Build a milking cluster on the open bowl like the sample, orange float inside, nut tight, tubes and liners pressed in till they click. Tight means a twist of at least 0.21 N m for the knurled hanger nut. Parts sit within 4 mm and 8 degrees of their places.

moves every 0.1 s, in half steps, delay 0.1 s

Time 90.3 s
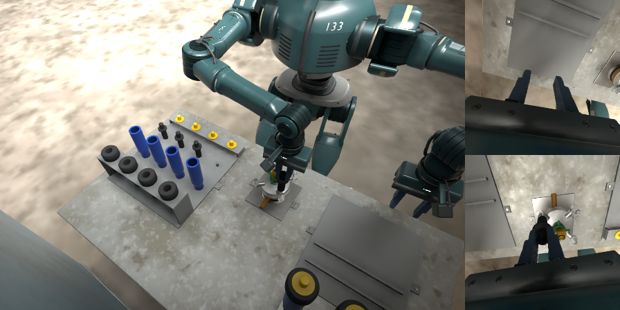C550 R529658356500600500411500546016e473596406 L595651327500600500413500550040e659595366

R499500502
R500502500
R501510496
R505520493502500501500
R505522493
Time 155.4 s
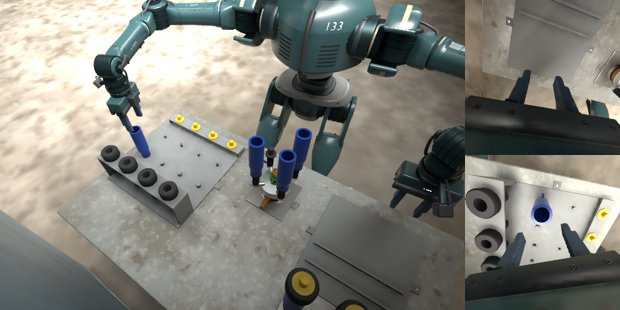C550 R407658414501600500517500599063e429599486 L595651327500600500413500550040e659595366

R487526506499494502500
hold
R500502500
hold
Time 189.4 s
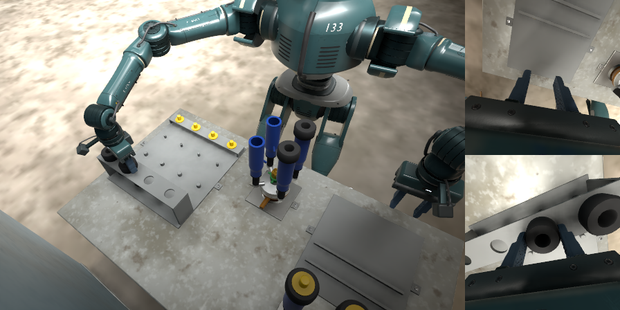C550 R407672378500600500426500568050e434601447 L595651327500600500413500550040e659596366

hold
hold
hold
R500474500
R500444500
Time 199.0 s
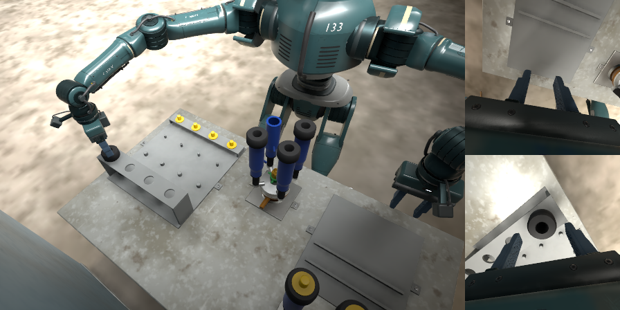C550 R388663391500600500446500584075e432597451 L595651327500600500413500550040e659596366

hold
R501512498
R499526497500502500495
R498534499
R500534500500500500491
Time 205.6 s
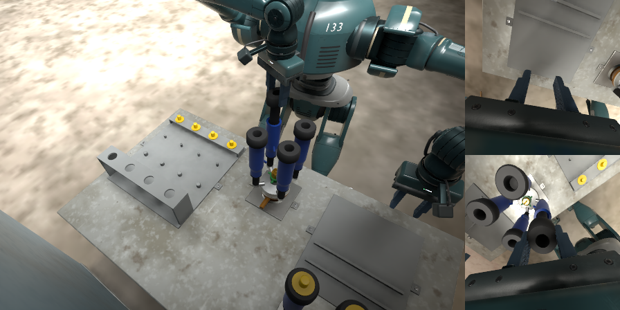C550 R523615386501600500447500585041e462554431 L595651327500600500413500550040e659595366

R500558500
R500554500
R500546500
R500536500
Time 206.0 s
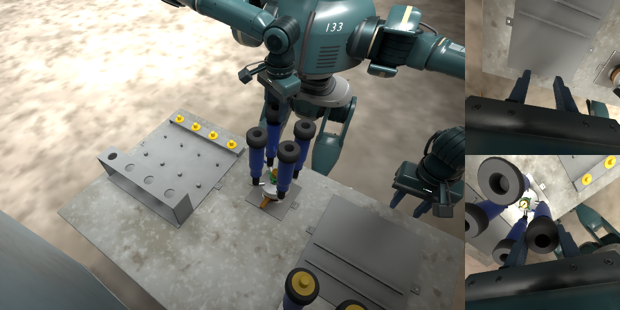C550 R523627386501600500447500585048e461558428 L595651327500600500413500550040e659595366

R500526500
R500522500
R502524501
R500526500
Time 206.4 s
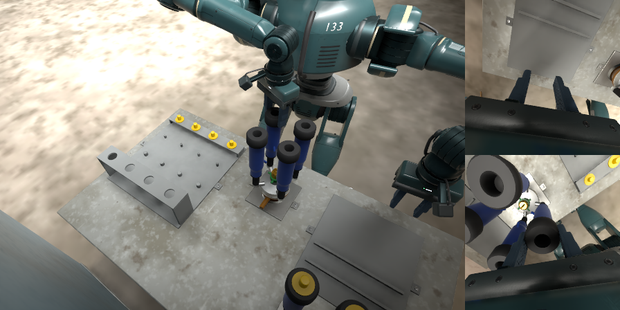C550 R523630386501600500447501585050e461560427 L595651327500600500413500550040e659595366

hold
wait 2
R500512500
R500502500500500500515e503494503
R500500500
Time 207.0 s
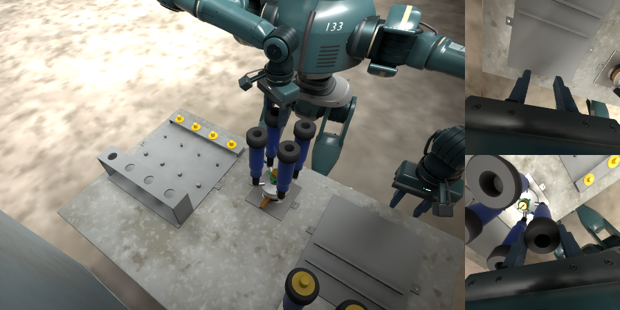C550 R523631386501600500447500585051e461560427 L595651327500600500413500550040e659595366

R502498501
hold
R500498500
hold
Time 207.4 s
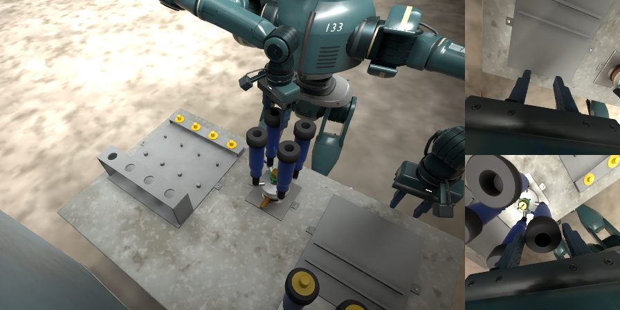C550 R523630386501600500447500585066e462560427 L595651327500600500413500550040e659596366

hold
R500476500
R497450501
R494438504
R486444514500500500494
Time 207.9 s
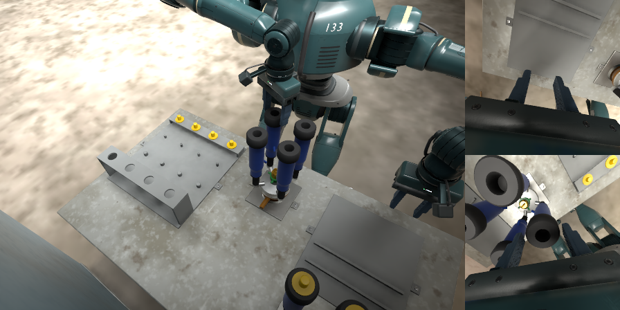C550 R523626386501600500447500585066e461558428 L595651327500600500413500550040e659595366

R471464532
R452486548500500500488e458494555
R438514562e445506565
R434536567500500500496e440520567
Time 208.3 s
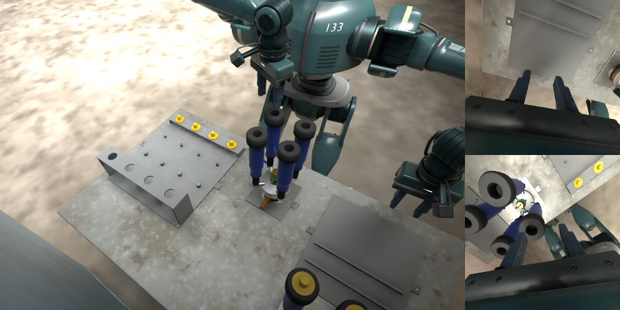C550 R517618392501600500447500585054e456556436 L595651327500600500413500550040e659595366

R440560563e444534558
R448576553502500501497e451540544
R458590544e461542528
R465596536
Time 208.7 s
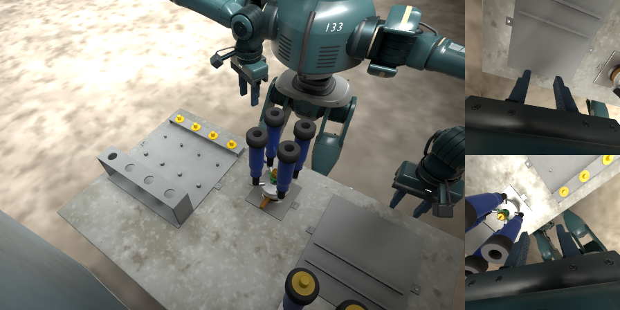C550 R504629404501600500447501585047e444562449 L595651327500600500413500550040e659595366

R471598532
R472598530499500502496
R472600530e478548507
R472600528500500500497e480548507
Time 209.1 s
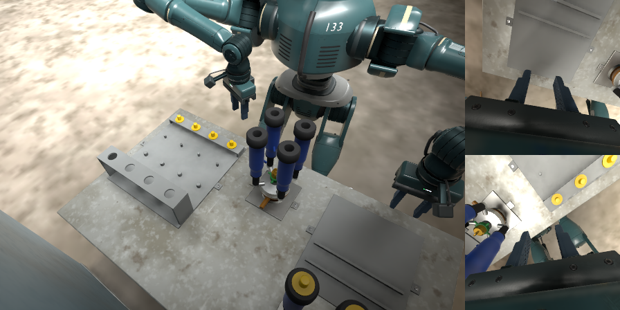C550 R498649411500600500447500585043e438572451 L595651327500600500413500550040e659595366

R472598528500500500500e482552508
R472596528e481566512
R478590524e476580519
R482582519e484578515
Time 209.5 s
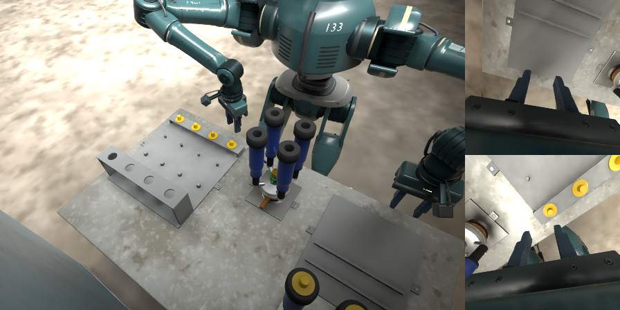C550 R492670417500600500447500585040e434583453 L595651327500600500413500550040e659596366

R487568512e489564513
R491554507e494554511
R497530503
hold
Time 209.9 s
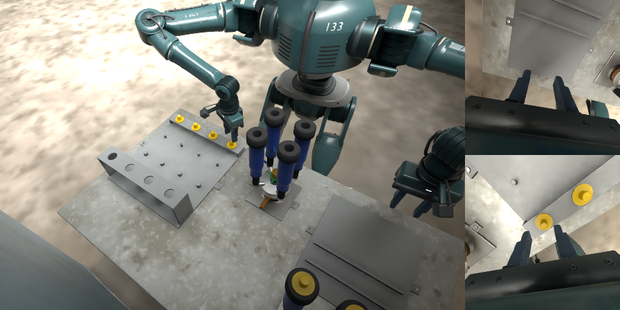C550 R489684420500600500447500585040e431598456 L595651327500600500413500550040e659595366

hold
hold
R501512503500500500497
R502524505500500500490
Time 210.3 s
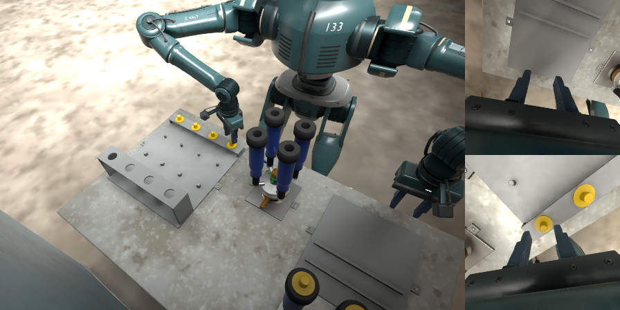C550 R489686420500600500447500585039e431599456 L595651327500600500413500550040e659595366

R503530503
R502530501500500500494
R500530500
R500526500
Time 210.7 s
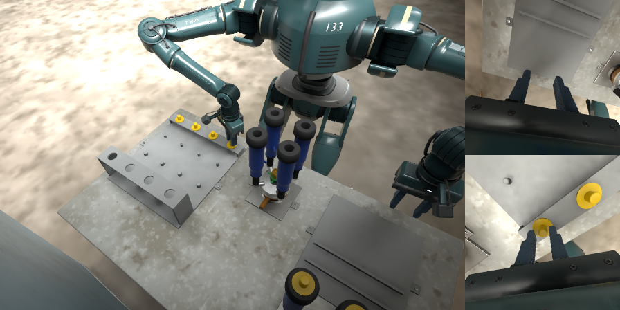C550 R489692420500600500447500585024e431602455 L595651327500600500413500550040e659595366

R500516500
hold
hold
R499500502500500500484
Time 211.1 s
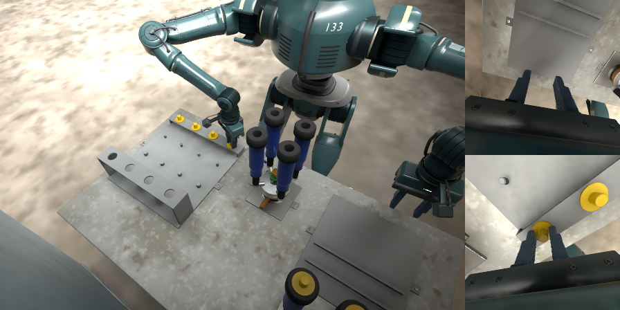C550 R489695420500600500447500585024e432604454 L595651327500600500413500550040e659595366

hold
R500500500
hold
hold
hold
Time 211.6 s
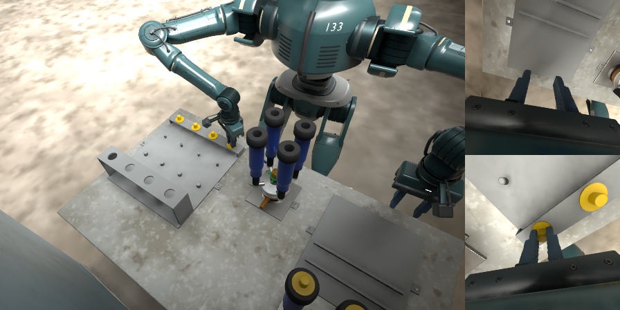C550 R489695421500600500447500585014e432604454 L595651327500600500413500550040e659595366

R500474500
R501446498
R504420491
R510408485e499444502
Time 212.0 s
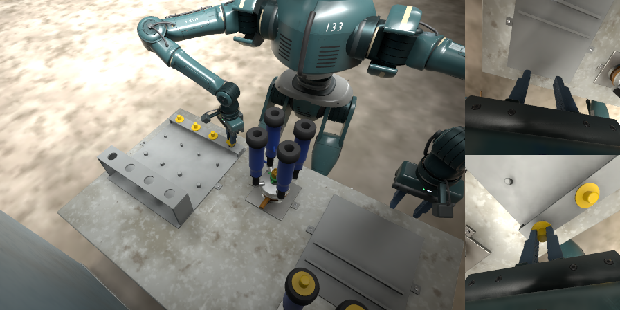C550 R489687420500600500447500585014e431602455 L595651327500600500413500550040e659595366

R516404474
R522404465
R524404460
R525402458
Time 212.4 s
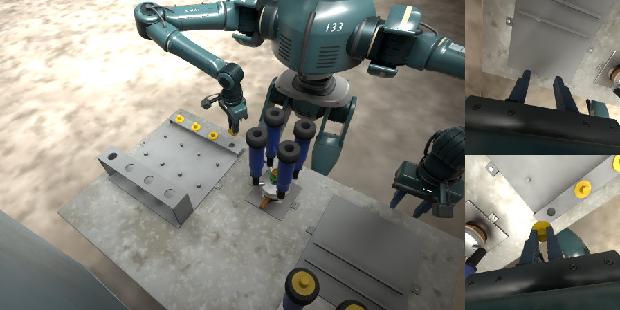C550 R493667415500600500447500585014e432591454 L595651327500600500413500550040e659595366

R525402458
R525402458e525444473
R525404458e526444476
R525404458e528448476
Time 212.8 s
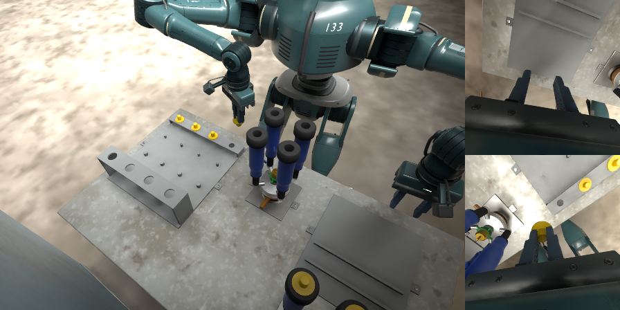C550 R498647406500600500447500585014e436580448 L595651327500600500413500550040e659595366

R525404458e528454476
R525404456e531456473
R529408451e537456469
R532414444
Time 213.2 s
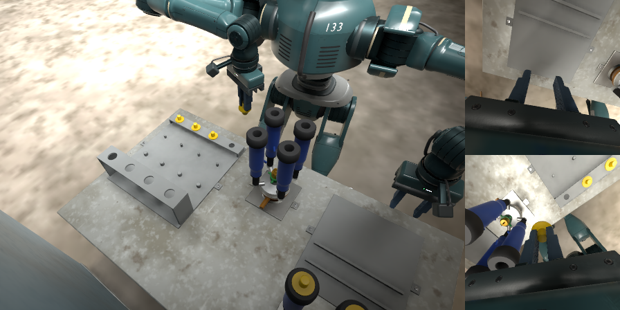C550 R504627397500600500447500585014e442569443 L595651327500600500413500550040e659595366

R537428435
R544442425
R549460416
R554474409
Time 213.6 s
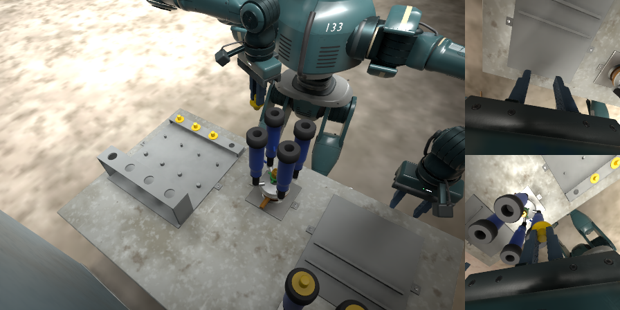C550 R512612383500600501447499585014e453562434 L595651327500600500413500550040e659595366

R554486407e578494435
R554494407
R550502414
R544512425
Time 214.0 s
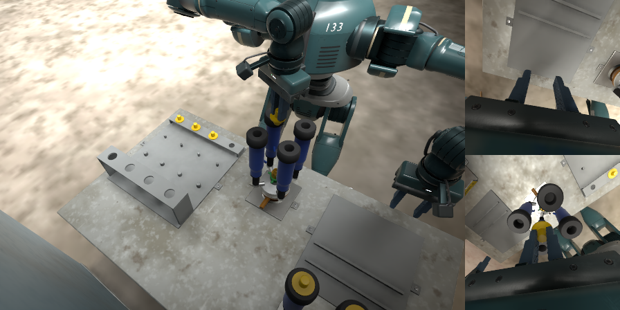C550 R524609365500600501447499585014e469561420 L595651327500600500413500550040e659595366

R529526447
R516534470
R505524487
hold
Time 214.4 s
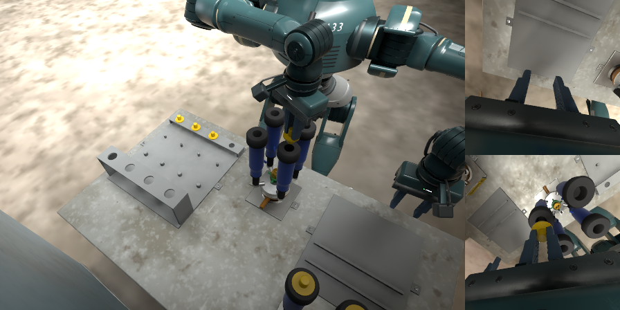C550 R530614355500600500447500585014e480565412 L595651327500600500413500550040e659595366

hold
R497500501
hold
R500504500495500507500
R500506500492500514500
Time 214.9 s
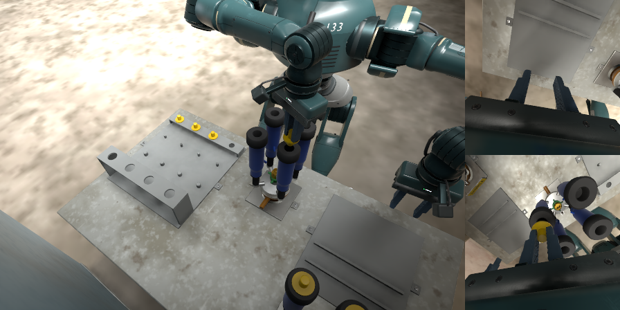C550 R529615355500600500447500585014e480566412 L595651327500600500413500550040e659595366

R502508501489500517500
R500508500490500515500
R500510500494500511500
R500510500
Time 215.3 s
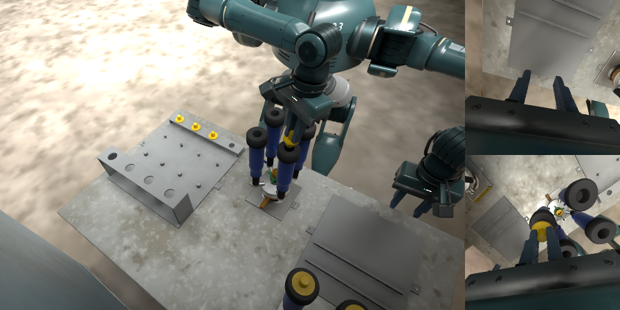C550 R530616355490599493447500585014e482564412 L595651327500600500413500550040e659595366

R500512500
R500510500
R500506500
hold
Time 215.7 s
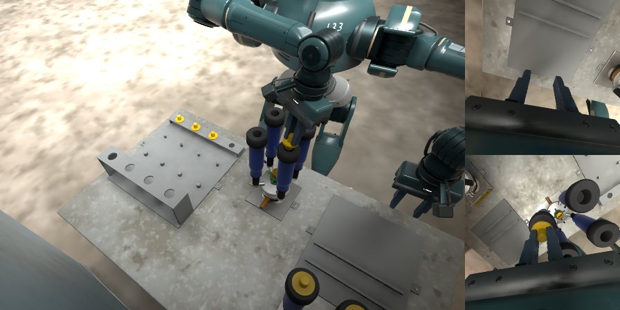C550 R530619355488599493447500585014e482564412 L595651327500600500413500550040e659595366

hold
hold
R500508500
R500518500
R500522500
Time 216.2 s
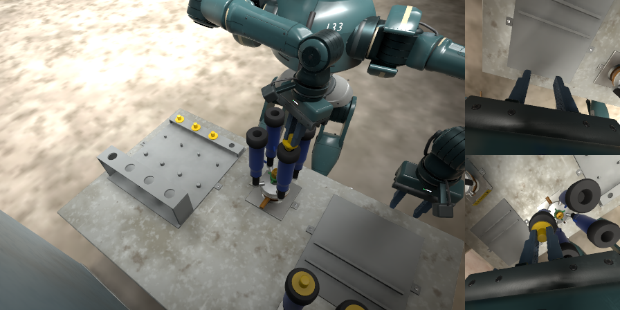C550 R530619355488599493447500585014e482564412 L595651327500600500413500550040e659595366

R500522500
R500530500
R498532499
R498526499
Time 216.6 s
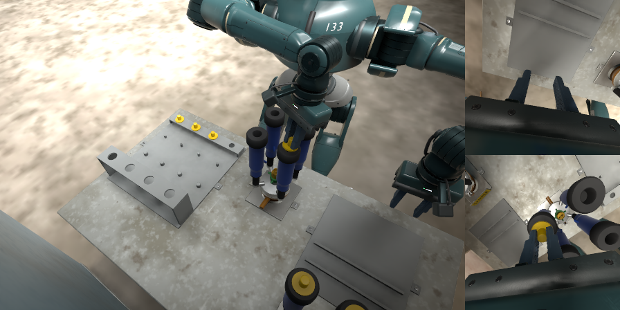C550 R530622355488599492447500585014e482565411 L595651327500600500413500550040e659595366

hold
hold
R498512499
R500502500502500501513
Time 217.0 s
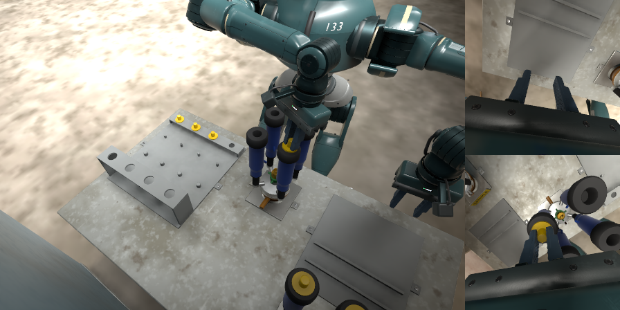C550 R530623355488599492447501585014e481566411 L595651327500600500413500550040e659595366

R500498500
hold
hold
hold
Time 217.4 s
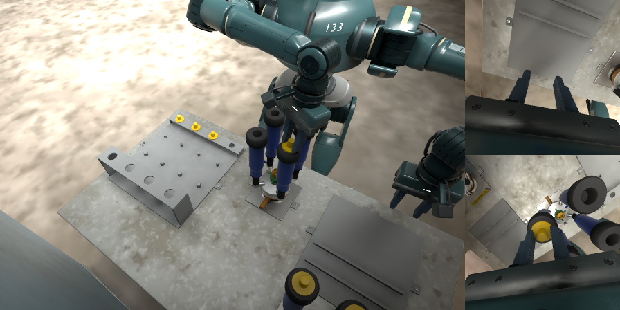C550 R530623355488599493447500585027e482566411 L595651327500600500413500550040e659596366

hold
R498474499e506482507
R497450501
R491442514
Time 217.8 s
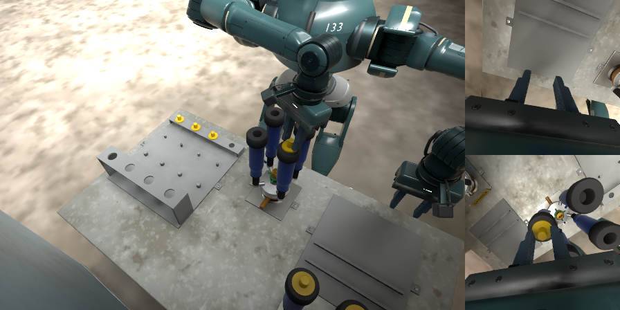C550 R529619355488599493447500585027e482565412 L595651327500600500413500550040e659595366

R480454529
R459474553501500498500
R444496575501500496503
R435518587504500495500
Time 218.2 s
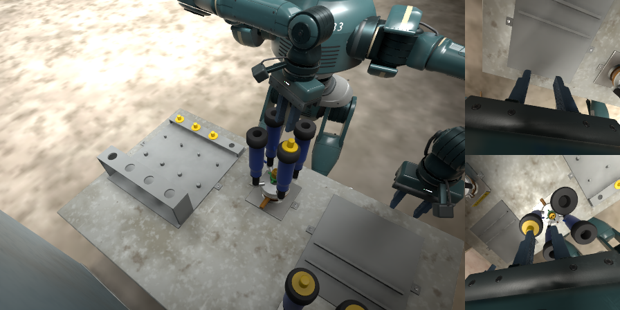C550 R524612363488599493447500585027e477559417 L595651327500600500413500550040e659595366

R434532588504500495500
R437546587e416514564
R438558584503500497500e422520565
R443568577503500497500e430530559
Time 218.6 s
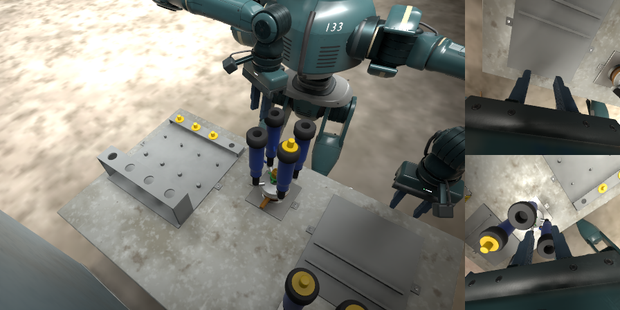C550 R510619381491599494447500585030e458561429 L595651327500600500413500550040e659595366

R447576572504500495503e436540557
R450580571e442542557
R450580569503500497500e446544559
R451580567e449548560
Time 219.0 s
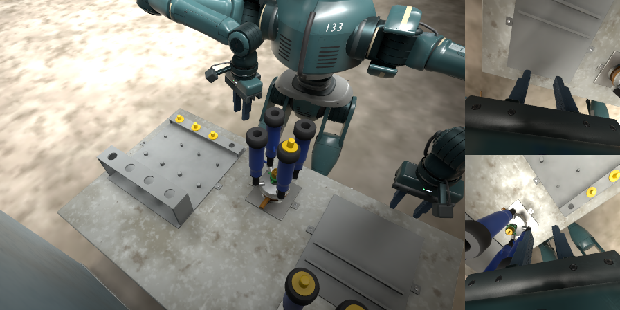C550 R499634395494600496447500585033e444568442 L595651327500600500413500550040e659596366

R449580566503500497500e454550566
R448582568e458552572
R450580569501500496503e463552580
R450580569
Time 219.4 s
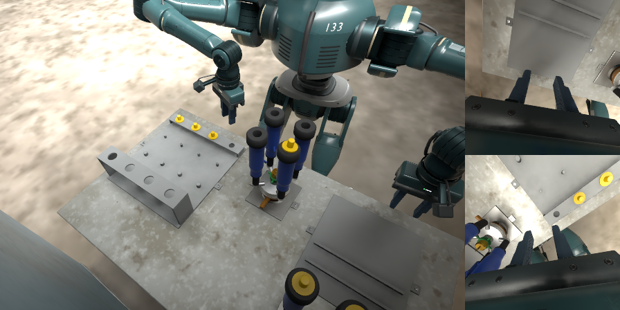C550 R488651409496600497447500585033e434579455 L595651327500600500413500550040e659595366

R449578566503500497503
R449580566
R450580564503500497500
R456578558
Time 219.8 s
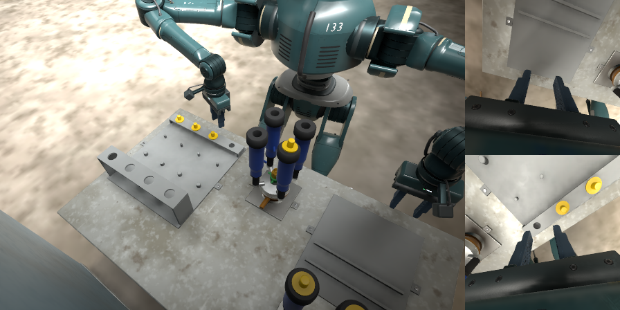C550 R477668423499600499447500585037e429590474 L595651327500600500413500550040e659595366

R464572550e503548570
R476564536e506544547 Le502500501
R485554522502500501500
R495534509
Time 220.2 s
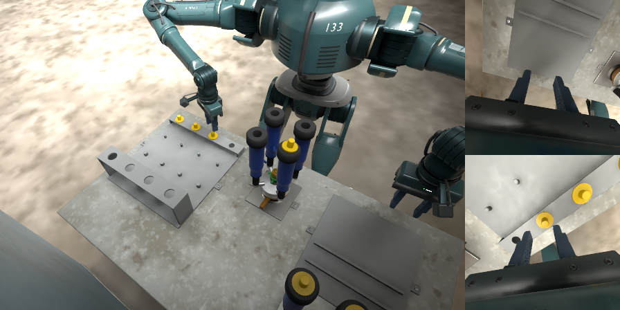C550 R471683432499600500447500585037e429600489 L595651327500600500413500550040e659595366

hold
hold
R500498500
hold
hold
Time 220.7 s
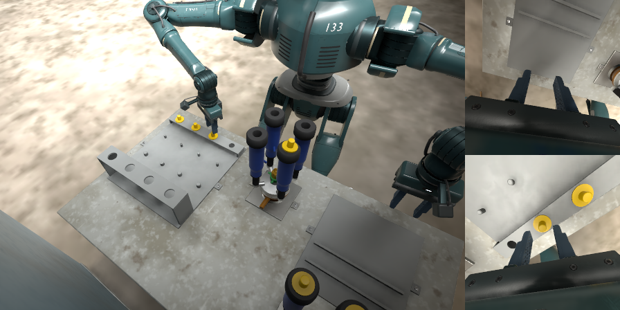C550 R470685433499600500447500585037e429602489 L595651327500600500413500550040e659595366

R500518500501500498496
R500536500501500498487
R500544500
R500540500
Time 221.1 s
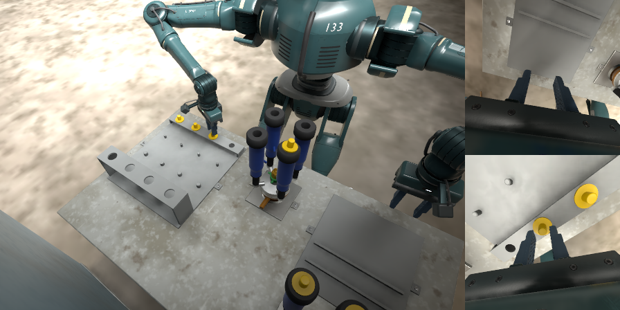C550 R470690433500600501447500584024e429603487 L595651327500600500413500550040e659595366

R502526501
hold
hold
R500498500497500501484
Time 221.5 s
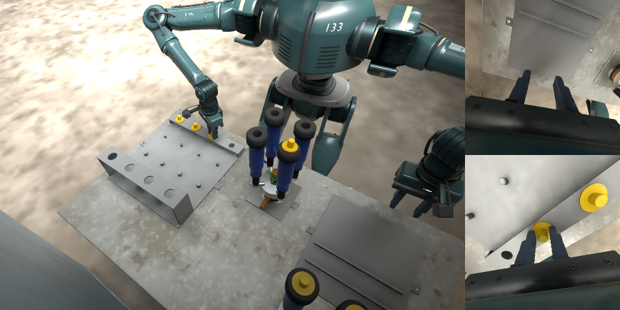C550 R470695433500600501447500585024e429605485 L595651327500600500413500550040e659595366

hold
R500500500500500500500
hold
hold
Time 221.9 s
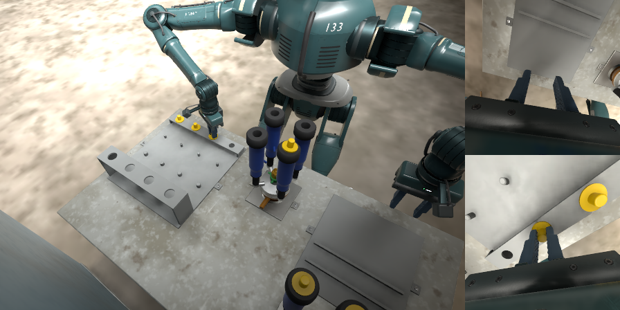C550 R470694433500600500446500584015e429605485 L595651327500600500413500550040e659595366

hold
R500474500
R501444498
R509418488
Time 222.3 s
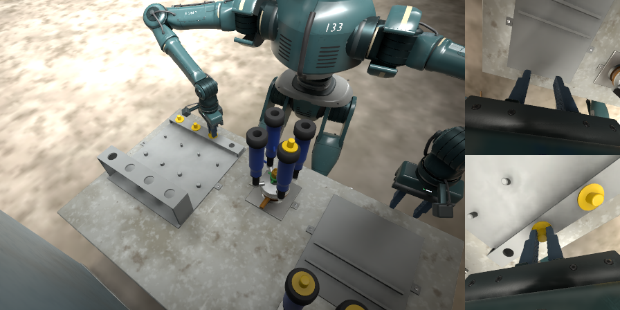C550 R470691433500600500447500585014e429604486 L595651327500600500413500550040e659595366

R520408476
R530406460
R541410449
R550412448
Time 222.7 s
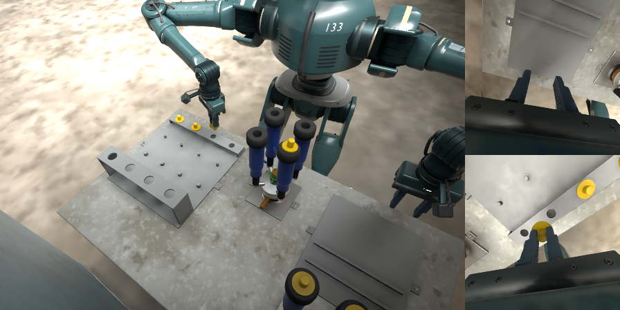C550 R475672427500600500447500585014e428599485 L595651327500600500413500550040e659595366

R556412453
R558412460
R559410463e514446424
R558410460e522438425
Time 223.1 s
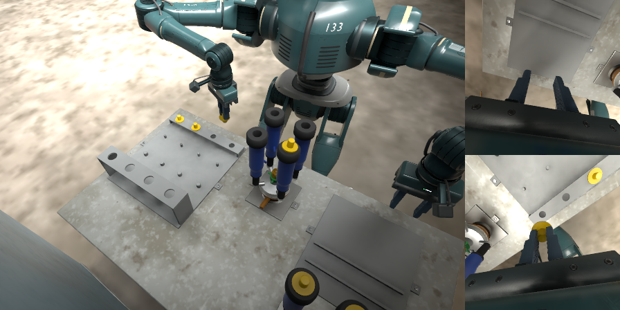C550 R487654418500600500446500584014e429591468 L595651327500600500413500550040e659595366

R558410456e528438427
R556412455e533444431
R554412452e537444437
R554412452e542446441
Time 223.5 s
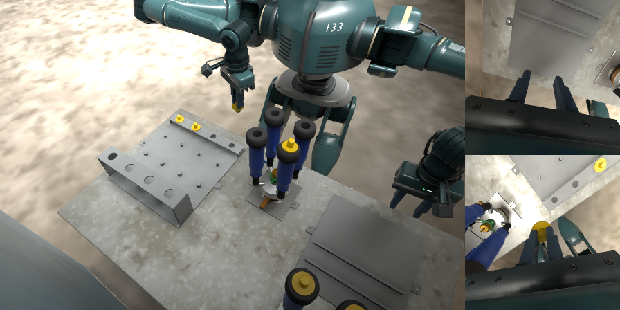C550 R499635409500600500447499584014e435579453 L595651327500600500413500550040e659595366

R555414450e547446443
R561422446
R567430442498500499500
R574444436
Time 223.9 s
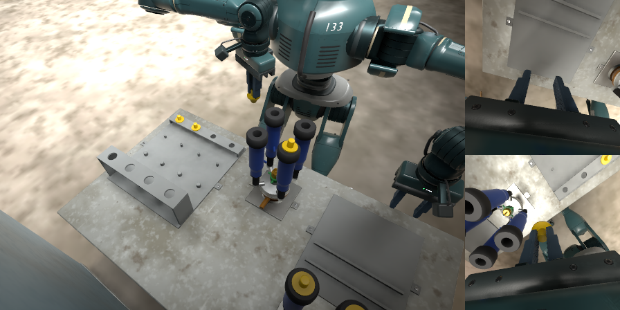C550 R511618399500600501447499585014e445567440 L595651327500600500413500550040e659595366

R579458432
R583474427e586476432
R583486427e588482437
R579498432
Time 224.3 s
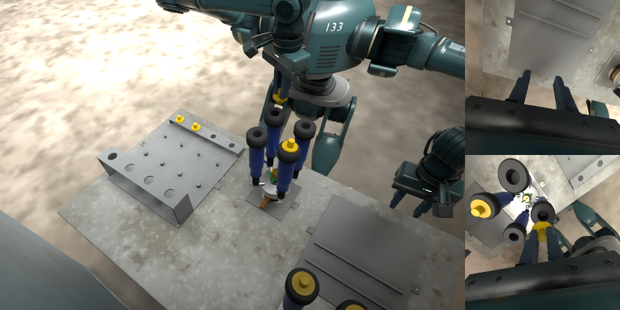C550 R528610385500600500447500585014e461561426 L595651327500600500413500550040e659595366

R570510439
R549524456
R527532474
R509524488
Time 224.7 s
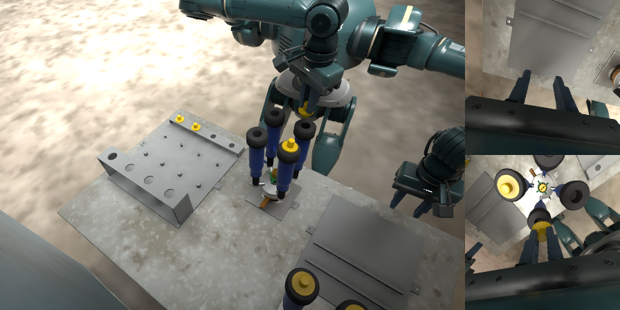C550 R541612374500600500446500584014e477562415 L595651327500600500413500550040e659595366

hold
hold
hold
R499512502499500502500
R499524502498500506500
